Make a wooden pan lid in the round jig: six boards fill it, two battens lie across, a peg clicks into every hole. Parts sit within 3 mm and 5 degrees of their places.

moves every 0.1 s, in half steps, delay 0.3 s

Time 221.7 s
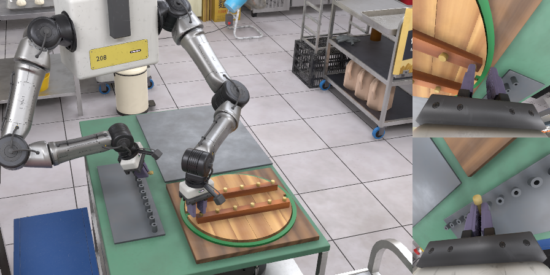C531 R452766632537590523496526404005e357724600 L495767588499600500415498447024e522708663

R547484429485460458500e517466471 L432456579467500554500
R529492456489476473500 L436460576466502553500
R515498479493488485500 L448468562473502543500
R505500493 L468478538484500527500e510514557
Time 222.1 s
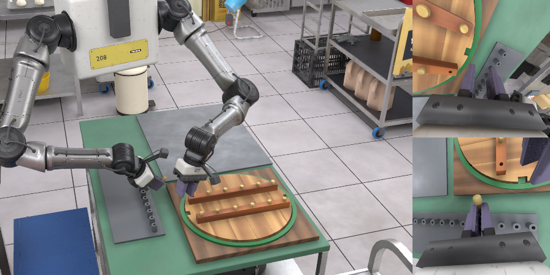C531 R466761612556575536545508411005e360711587 L484758600469593480421464451024e532714680

L485488517493500516500
R500500498 L495496505
hold
hold
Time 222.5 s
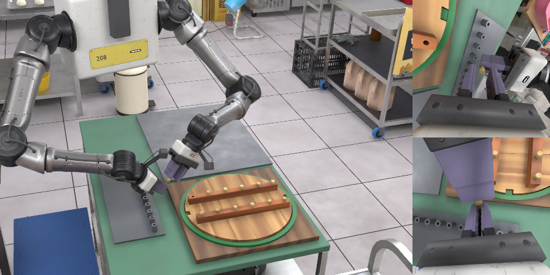C531 R469761608560570537553500415005e362709585 L475752611447578466434437459024e536720699

hold
L491514493
L484526489500500500476
L484520491
L493508497
